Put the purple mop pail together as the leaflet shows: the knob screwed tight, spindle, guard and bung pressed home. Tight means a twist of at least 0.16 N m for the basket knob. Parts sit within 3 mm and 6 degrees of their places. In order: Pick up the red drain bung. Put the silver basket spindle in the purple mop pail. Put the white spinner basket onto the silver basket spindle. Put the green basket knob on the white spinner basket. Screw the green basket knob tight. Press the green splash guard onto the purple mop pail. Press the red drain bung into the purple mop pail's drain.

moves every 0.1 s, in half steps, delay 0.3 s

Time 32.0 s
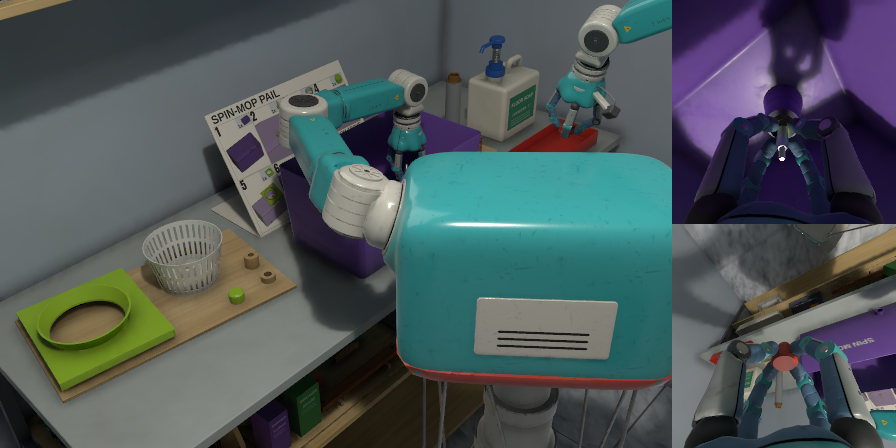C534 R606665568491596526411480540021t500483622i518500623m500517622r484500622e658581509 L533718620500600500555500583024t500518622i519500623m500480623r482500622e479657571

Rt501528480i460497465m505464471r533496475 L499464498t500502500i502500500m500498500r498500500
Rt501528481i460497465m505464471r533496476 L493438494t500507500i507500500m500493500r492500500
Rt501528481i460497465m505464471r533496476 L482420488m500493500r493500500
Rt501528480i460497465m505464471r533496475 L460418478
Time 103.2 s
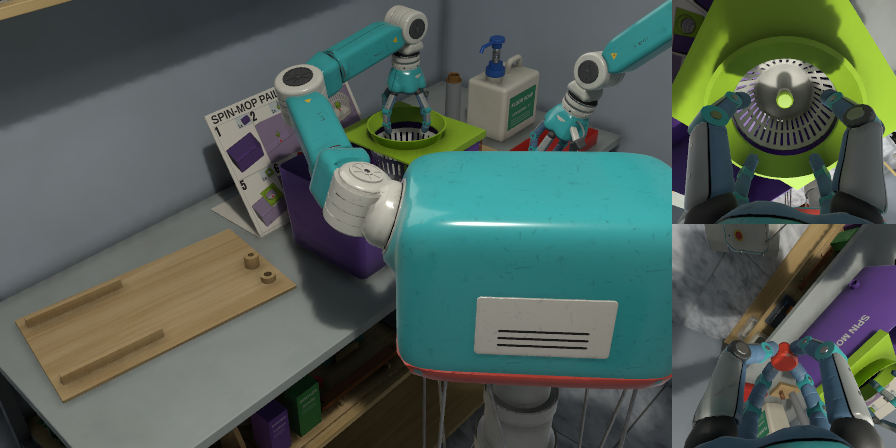C534 R596686569464592513441467574021t500483622i518500622m500517622r483500622e653588523 L532680618500600500571500571102t500559624i556500624m500444624r445500624e480642570

R478540499486524523500t502528481i460495465m510466474r529493480e523548543 L447496416500464500500t500503500i502500500m500498500
R476540499487524525500t502527481i460495465m510466474r529493480e530554544 L445512417498464501500
R475538498487524525500t502527481i460495465m510466474r529493480e534560544 L445526422498464501500
R475536498486524523500t502528481i460495465m510466474r529493480 L447544431500464500500
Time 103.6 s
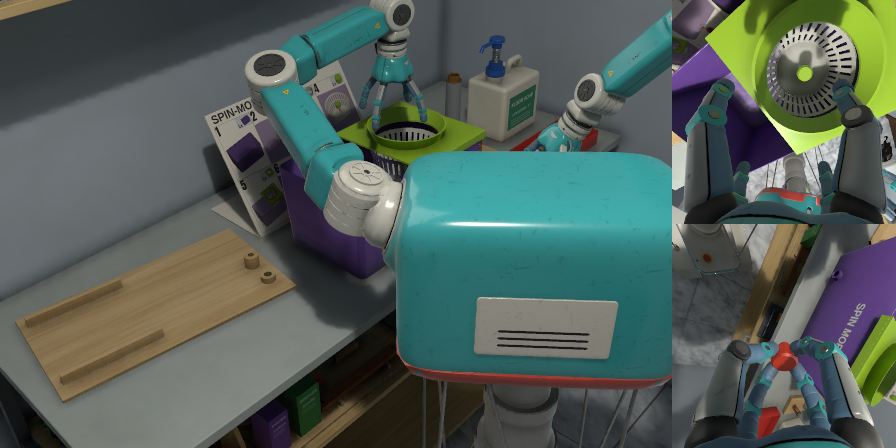C534 R591696569451586511462468587021t500483622i518500622m500517622r483500622e655595532 L523670603500600501550499587126t500572623i572500623m500427623r428500623e466632561

R475536498484524524500t502528481i460495465m510466474r529493480 L454562448500464500500
R474536496485524526500t502527481i460495465m510466474r529493480 L465580469499464498500
R474536496487524525500t502527481i460495465m510466474r529493480 L477592486499468498500
R473534494486524523500t502528481i460495465m510466474r529493480e552612525 L488596498498476501500
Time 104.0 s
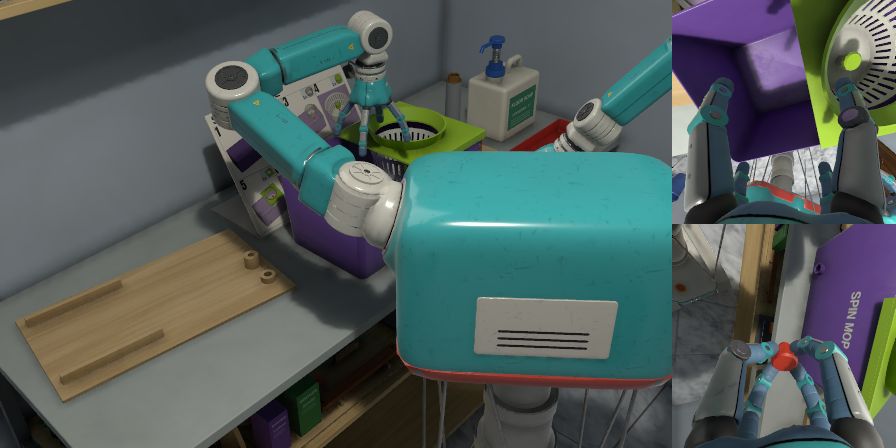C534 R585704569438578512485473595021t500483622i518500622m500517622r483500622e662608541 L511676587499600501525499597126t500573623i573500623m500427623r427500623e450633549

R473532492486524523500t502528481i460495465m510466474r529493480e551622517 L498592501500484500500
R473532492486524523500t502527481i460495465m510466474r529493480e543634510 L506588498
R473530492486526523500t502527481i460495465m510466474r529493480 L508584492
R470528491486524523500t502528481i460495465m510466474r529493480 L508578492
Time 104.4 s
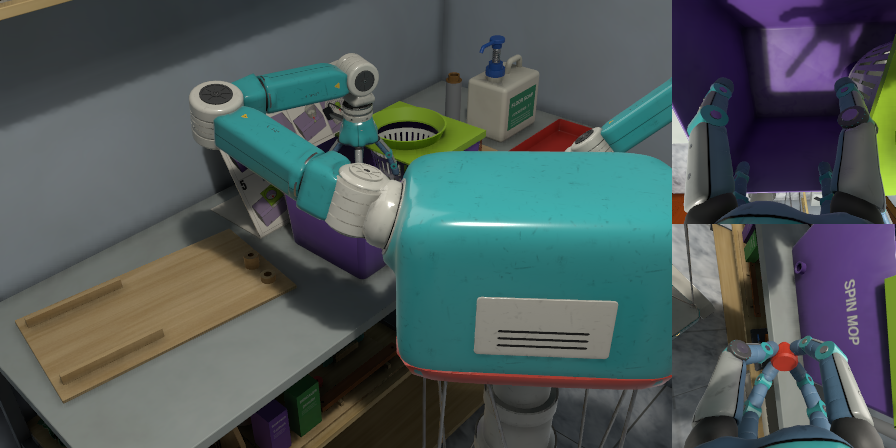C534 R579712568428567517507483598021t500483622i518500622m500517622r483500622e673630549 L506696583500600500501500600126t500573623i573500623m500427623r427500623e444639544

R469528489487524525500t502528481i460495465m510466474r529493481e520644481 L509572490
R469528489487526525500t502527481i460495465m510466474r529493480e513650468 L509562490
R469526489486526523500t502527481i460495465m510466474r529493480e502648458 L509550490
R468524487486524523500t502528481i460495465m510466474r529493480e490638452 L507540491
